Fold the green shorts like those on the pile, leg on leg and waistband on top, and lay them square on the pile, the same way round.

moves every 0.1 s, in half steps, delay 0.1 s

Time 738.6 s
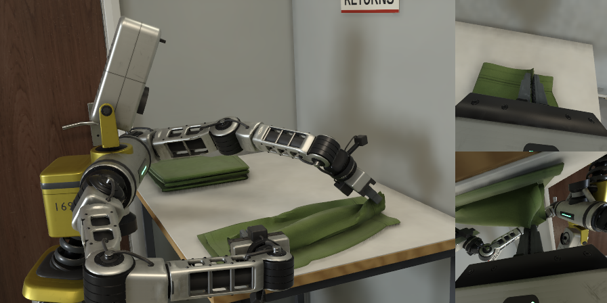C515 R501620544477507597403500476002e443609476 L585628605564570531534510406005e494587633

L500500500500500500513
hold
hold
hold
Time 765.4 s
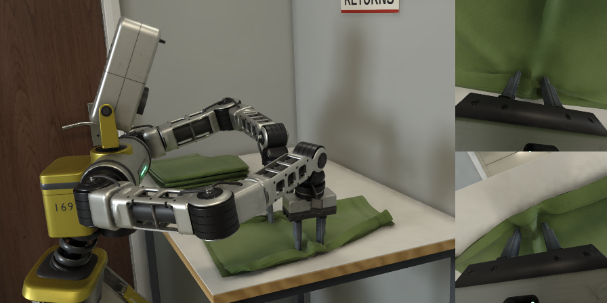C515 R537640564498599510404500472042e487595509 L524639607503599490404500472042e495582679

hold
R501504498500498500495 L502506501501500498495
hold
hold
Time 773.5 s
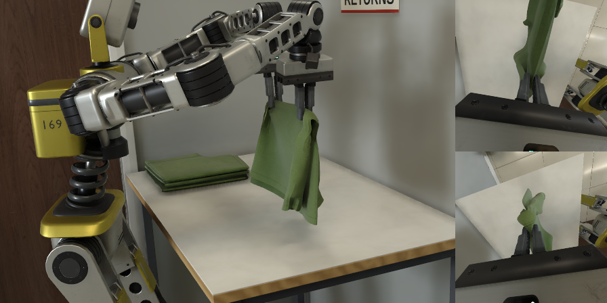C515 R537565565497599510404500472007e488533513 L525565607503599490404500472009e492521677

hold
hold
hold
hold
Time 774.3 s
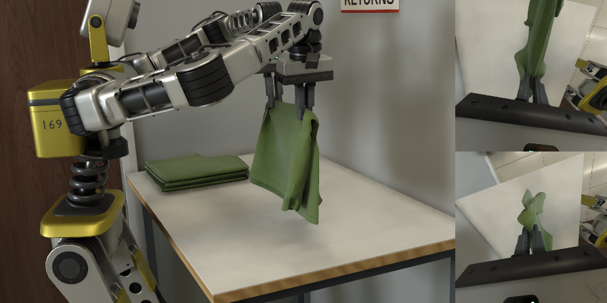C515 R537565565497599510404500472007e488533513 L525565607503599490404500472009e492521677

hold
hold
hold
hold
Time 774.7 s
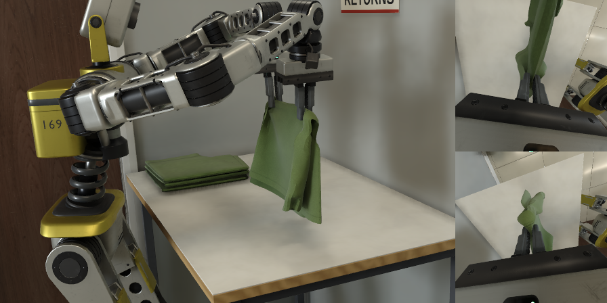C515 R537565565497599510404500472007e488533513 L525565607503599490404500472009e492521677

hold
hold
hold
hold
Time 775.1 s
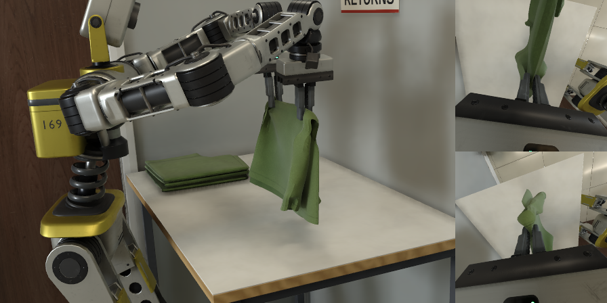C515 R537565565497599510404500472007e488533513 L525565607503599490404500472009e492521677

hold
hold
hold
hold
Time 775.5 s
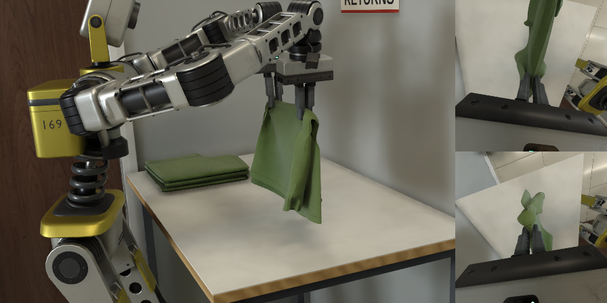C515 R537565565497599510404500472007e488533513 L525565607503599490404500472009e492521677

hold
hold
hold
hold
hold
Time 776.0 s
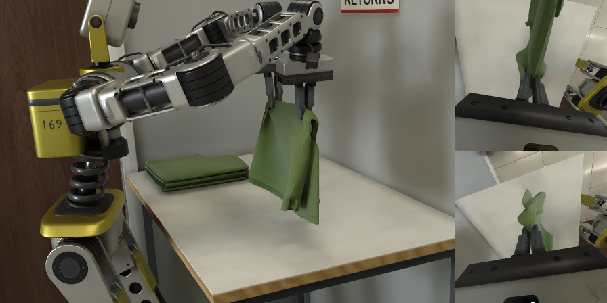C515 R537565565497599510404500472007e488533513 L525565607503599490404500472009e492521677

hold
hold
hold
hold
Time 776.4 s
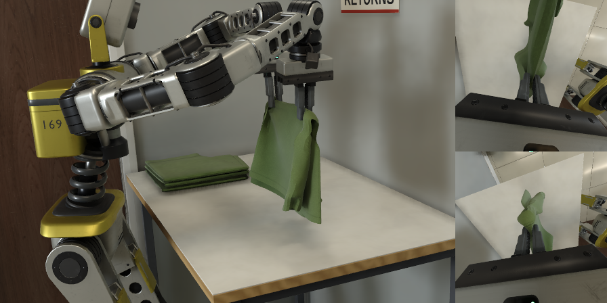C515 R537565565497599510404500472007e488533513 L525565607503599490404500472009e492521677

hold
hold
hold
hold
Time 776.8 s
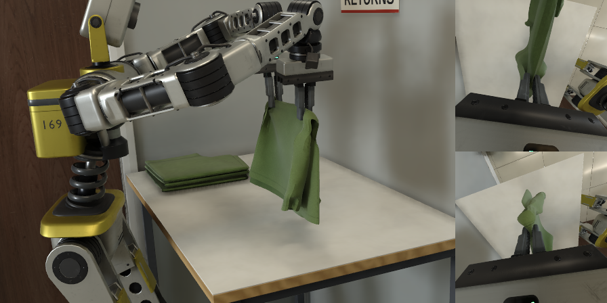C515 R537565565497599510404500472007e488533513 L525565607503599490404500472009e492521677

hold
hold
hold
hold
hold
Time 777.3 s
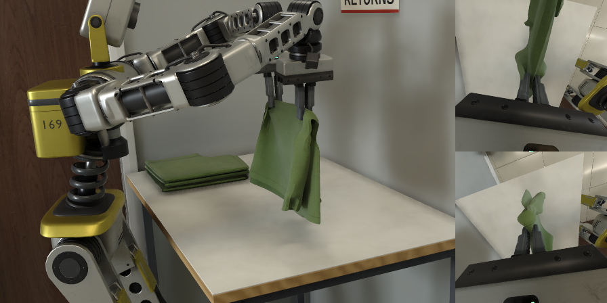C515 R537565565497599510404500472007e488533513 L525565607503599490404500472009e492521677

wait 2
B499500502
B499500507
B499500515
B499500523
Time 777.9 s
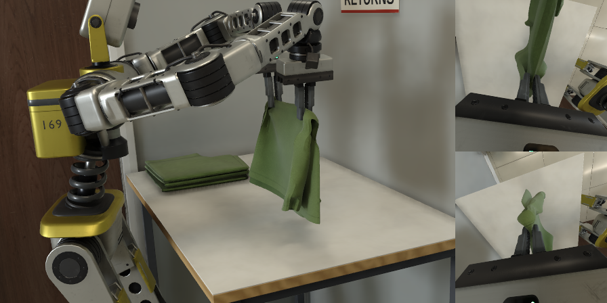C515 R537565566497599510404500471007e489533513 L524565608503599490404500471009e491521678

L500500503 B498500531
B498500539
R499498502 B498500546
L500498503 B497500553
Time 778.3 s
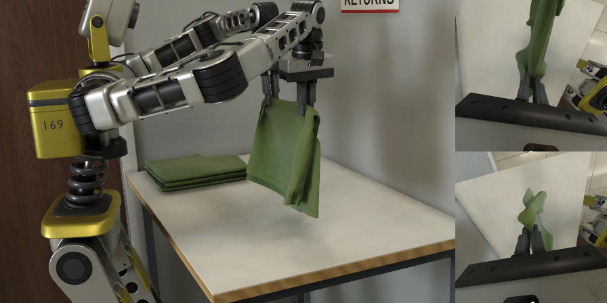C515 R539565577496599510407500463007e496533521 L523565618504599490407500463008e483521685

B496500559
B496500564
B496499569
R502500501 L499500502 B496499573
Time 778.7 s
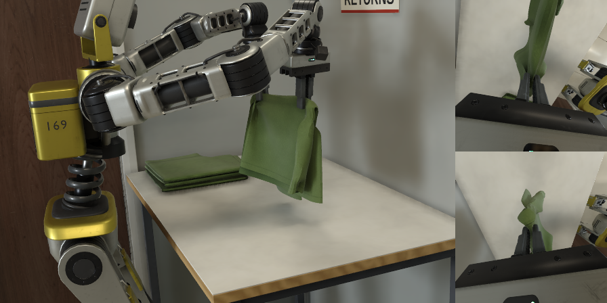C515 R540565600495599509415500447007e507533537 L517565637506599491415500447008e467521696

B496500576
B496500579
B496500582
B496499583
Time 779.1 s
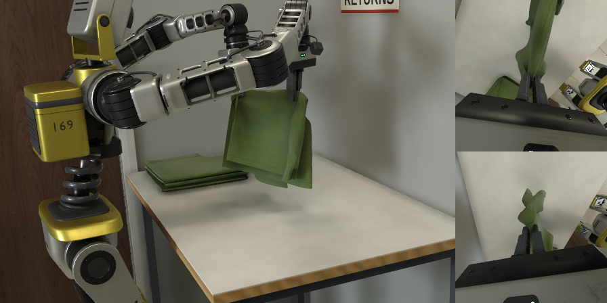C515 R536565629493599507429500429007e518533560 L505565660508599492429500429008e442521706

B495500583
B495500582
B495500581
B496499580
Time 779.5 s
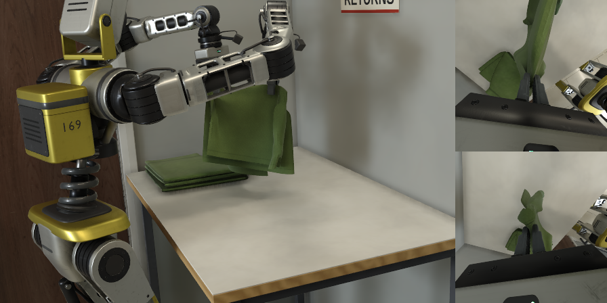C515 R524565659491599505449500414007e524533588 L485565681509599494449500414008e414521710

B496499577
B496500573
B496500569
B496500564
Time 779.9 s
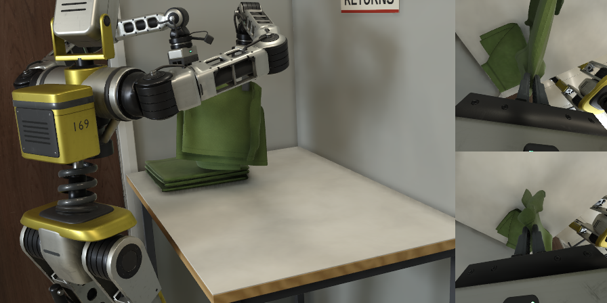C515 R506565683490599503471500404007e522533614 L463565696510599497471500404008e387521707

B497500558
B497500552
B498500546
R501498498 B498500539
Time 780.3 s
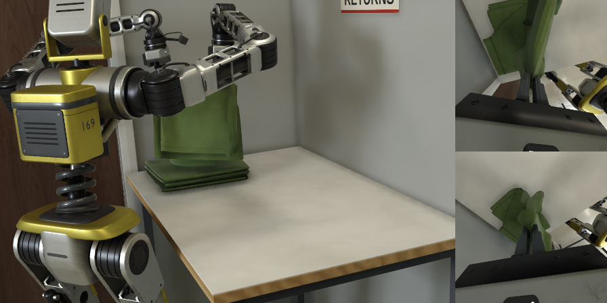C515 R489565699490599501488500401007e517533634 L444565704511599499488500401008e367521701

B498500531
L501498498 B498500524
R503500497 L501498498 B499500516
L503500500 B500500507
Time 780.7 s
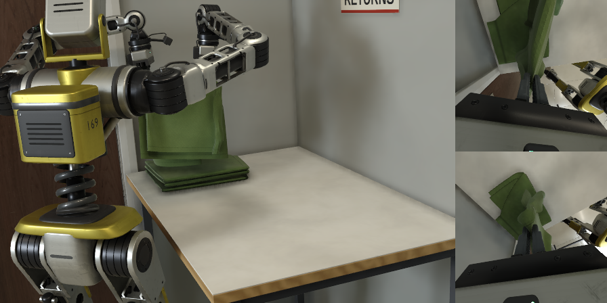C515 R478565706490599500498500400007e513533644 L433565706511599500498500400008e357521696

R503500500
hold
L498498499
hold
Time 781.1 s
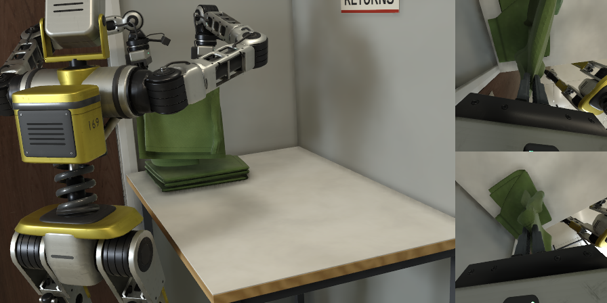C515 R477565706490599500499500400007e513533645 L433565707511599500499500400008e356521695

hold
hold
hold
hold
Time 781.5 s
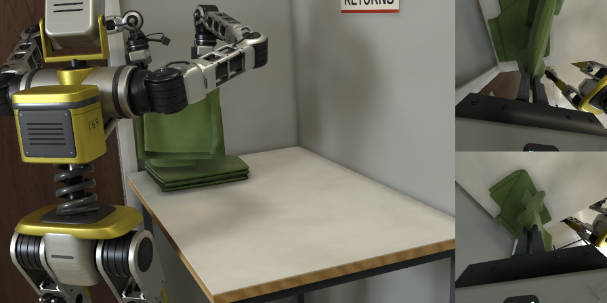C515 R477565706490599500500500400007e513533645 L432565707511599500499500400008e356521695

L500500500
hold
hold
hold
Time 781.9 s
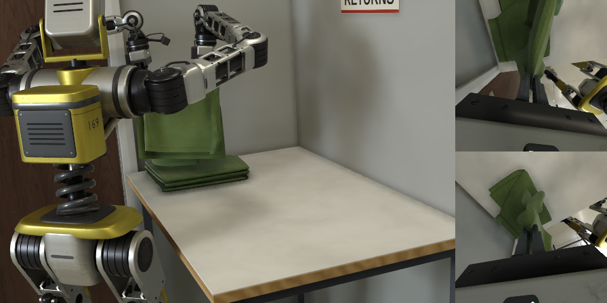C515 R477565706490599500500500400007e513533645 L432565707511599500499500400008e356521695

hold
hold
hold
hold
